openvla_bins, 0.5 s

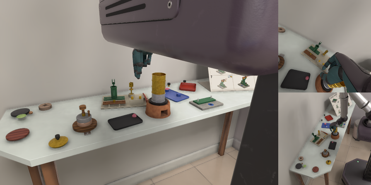R -6 -69 650, -7 94 34, -24 -35 91, 1, tips 15 36 124, 16 60 125, 7 43 72, -10 40 64, -21 39 58. Base. Camera 352, 0 -93 -36

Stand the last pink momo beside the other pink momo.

121 189 148 148 173 83 3 128 128 128 128 128 128 128 128 128 128 128 128 128 128 128 128 128 128
